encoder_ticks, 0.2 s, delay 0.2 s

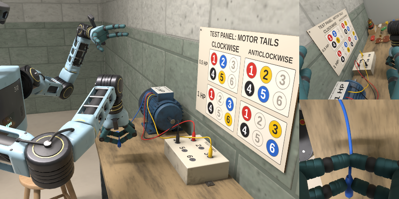R joints 77 21 -68 100 -101 95 -111, 456 14 887, 9 23 -97, 99 7 11, 0, tips 19 -5 107, 19 6 108, -19 10 107, -19 -10 107. L joints 24 60 35 113 -61 75 -132, 419 312 1211, 61 -79 -7, -73 -53 -42, 112, tips 19 66 131, 19 -66 131, -19 -66 131, -19 66 131. Torso joints 568. Base. Camera 520 -834 1308, 4 95 -30, 100 -5 0
2924,2289,1278,3184,900,3124,791,0,19,-5,107,19,6,108,-19,10,107,-19,-10,107,2326,2736,2443,3332,1351,2902,542,112,19,66,131,19,-66,131,-19,-66,131,-19,66,131,568,0,0,2048

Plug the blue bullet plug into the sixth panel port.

2869,2404,1384,3200,905,2975,768,0,19,6,98,19,-11,92,-19,-6,93,-19,6,93,2326,2736,2443,3332,1351,2902,542,112,19,66,131,19,-66,131,-19,-66,131,-19,66,131,568,0,0,2048
